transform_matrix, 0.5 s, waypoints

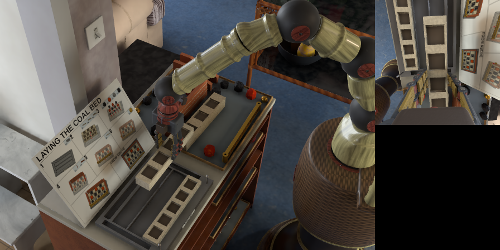R 640 159 138, 4 -4 -100, 97 -25 5, 53. Base. Camera 297 1135 1369, 18 -65 -73, -96 -28 1
matrix: 0.254 0.966 0.042 0.640 0.967 -0.253 -0.040 0.159 -0.028 0.051 -0.998 0.138; gripper: 0.053
base: 0.000 0.000 0.000

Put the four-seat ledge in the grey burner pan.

matrix: 0.247 0.968 0.052 0.627 0.969 -0.245 -0.041 0.276 -0.027 0.061 -0.998 0.096; gripper: 0.044
